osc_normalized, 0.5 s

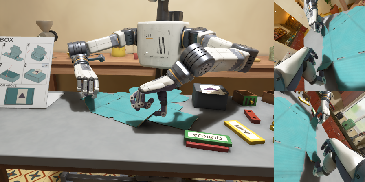R 660 -36 40, 21 9 -97, 40 90 17, 29, tips 16 16 107, 16 77 107, 6 44 75, -10 40 66, -21 39 59. L 677 214 41, 20 -11 -97, -27 95 -17, 29, tips 16 -16 107, 16 -77 107, 6 -43 75, -10 -40 67, -22 -39 60. Base. Camera 1151 444 287, -83 -46 -31, -49 87 1

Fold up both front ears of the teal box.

[0.014, 0.167, 0.141, 0.203, -0.087, -0.004, 0.40, 0.000, 0.000, 0.000, 0.000, 0.000, 0.000, 0.000, 0.000, 0.000, 0.000, 0.000, 0.000, 0.000, 0.000, 0.000, -0.010, -0.167, 0.143, -0.215, -0.067, -0.003, 0.39, 0.000, 0.006, -0.003, 0.000, 0.000, 0.000, 0.000, 0.000, 0.000, 0.000, 0.000, 0.000, 0.000, 0.000, 0.000, 0.000, 0.000, 0.000]
